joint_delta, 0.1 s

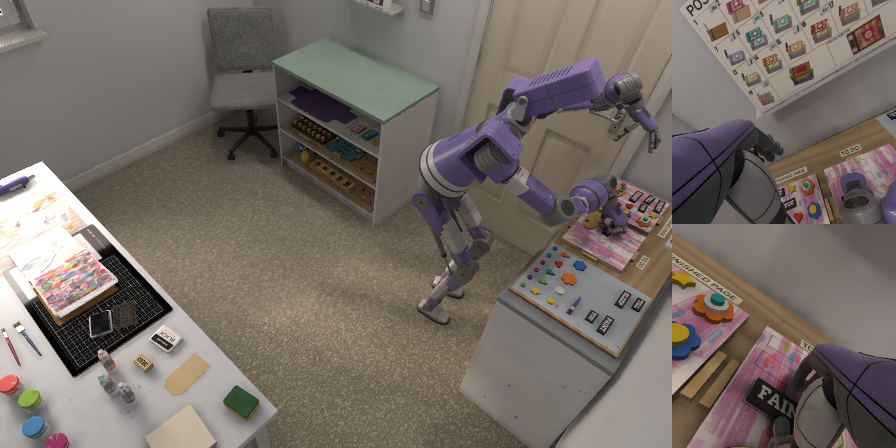R joints 88 -2 -80 74 22 -90 89, 546 104 32, -3 1 -100, 96 -28 -4, 13, tips 17 27 107, 17 66 108, 6 45 63, -10 43 56. L joints 117 44 -46 118 71 -114 60, 477 162 398, 0 0 -100, -100 0 0, 96, tips 15 12 123, 21 -106 124, 4 -106 125, -13 -107 122. Torso joints 397. Base. Camera 321 -1618 1440, -37 59 -72, 84 54 1

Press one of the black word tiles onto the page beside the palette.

R500501500499500501499502t500498500i500501500m500500500r500499500 L500500500500500500500500 B500500500
